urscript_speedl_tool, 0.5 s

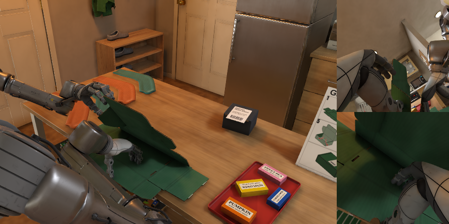R -142 685 795, 6 100 5, 69 -8 72, 90, tips 10 1 134, 25 103 136, 8 110 135, -11 104 131. L -217 529 927, 69 41 -60, -31 91 27, 60, tips 13 -15 134, 25 -91 135, 6 -91 135, -11 -91 131. Base. Camera 700, 1 50 86, 100 -3 0

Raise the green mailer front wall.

speedl(in_tool([0.000, 0.000, 0.000, 0.00, 0.00, 0.00]), a=5) # right
rq_move(39) # right
set_thumb([-0.002, -0.005, 0.001]) # right
set_index([0.000, 0.000, 0.000]) # right
set_middle([-0.002, -0.011, -0.002]) # right
set_ring([0.000, 0.000, 0.000]) # right
speedl(in_tool([-0.066, -0.045, -0.017, 0.00, 0.00, 0.00]), a=5) # left
rq_move(97) # left
set_thumb([-0.002, 0.005, 0.000]) # left
set_index([0.000, 0.000, 0.000]) # left
set_middle([0.000, 0.000, 0.000]) # left
set_ring([0.000, 0.000, 0.000]) # left
set_base([0.000, 0.000, 0.000])
